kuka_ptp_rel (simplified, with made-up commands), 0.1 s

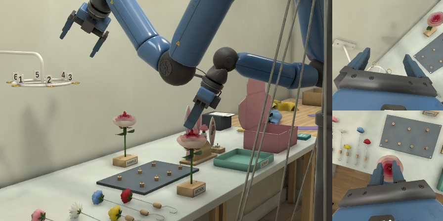R joints -43 -21 125 -10 -78 -158, 339 -28 1003, 44 17 -88, 35 -94 0, 26. L joints -9 24 114 2 -95 128, 648 118 1246, 68 -14 -72, -67 -52 -53, 94. Torso joints 845. Base. Camera -385 1310 1296, 51 -84 -16, -86 -52 0

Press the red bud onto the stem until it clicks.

R: PTP_REL {A1 -0.27, A2 -0.08, A3 -0.68, A4 -0.16, A5 0.71, A6 0.41}
